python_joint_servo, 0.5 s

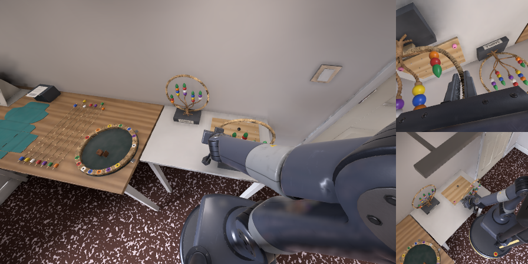R joints -40 6 130 -81 22 114, 383 166 195, 69 11 -71, -2 99 13, 11. Torso joints 498. Base. Camera 12 168 714, 58 12 -81, 20 -98 0
arm.servo_j([-0.698, 0.110, 2.269, -1.406, 0.377, 1.989])
arm.gripper.move(0.011)
torso.move(0.498)
base.move(0.000, 0.000, 0.000)

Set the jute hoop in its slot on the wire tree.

arm.servo_j([-0.700, 0.150, 2.284, -1.543, 0.372, 2.139])
arm.gripper.move(0.000)
